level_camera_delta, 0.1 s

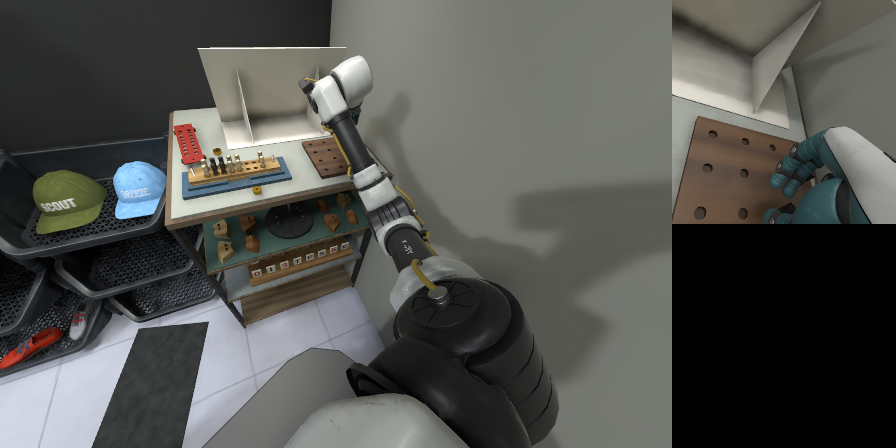R 39 355 649, 0 100 6, 5 -6 100, 17, tips 15 31 124, 24 63 125, 6 63 125, -9 40 66, -22 39 59. Base. Head -46 45. Camera 456, 7 76 64, 100 -9 0

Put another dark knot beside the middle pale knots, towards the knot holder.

R538513518500507500500t500500500i500500500m500500500r500500500l500500500 B500500500
